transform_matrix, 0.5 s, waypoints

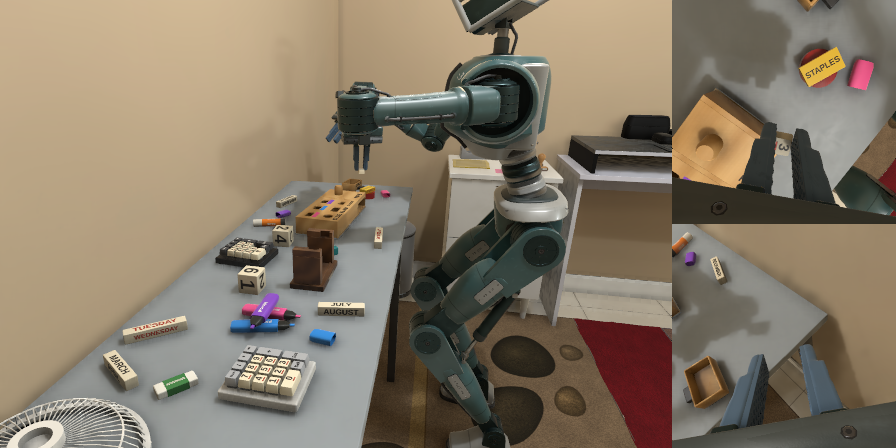R 535 -265 144, 43 63 -64, 82 -57 0, 29. L 386 19 118, 4 -13 -99, -94 -35 1, 15. Base. Camera 163 1322 426, 21 -91 -35, -98 -22 0
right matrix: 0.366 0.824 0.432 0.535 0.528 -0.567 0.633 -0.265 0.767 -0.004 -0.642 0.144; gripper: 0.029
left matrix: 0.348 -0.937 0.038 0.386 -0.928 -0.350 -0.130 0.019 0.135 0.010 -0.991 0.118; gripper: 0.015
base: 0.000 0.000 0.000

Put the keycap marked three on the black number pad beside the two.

right matrix: 0.366 0.824 0.432 0.535 0.528 -0.567 0.633 -0.265 0.766 -0.004 -0.642 0.144
left matrix: 0.805 -0.584 0.104 0.418 -0.579 -0.812 -0.079 0.112 0.131 0.003 -0.991 0.123; gripper: 0.010
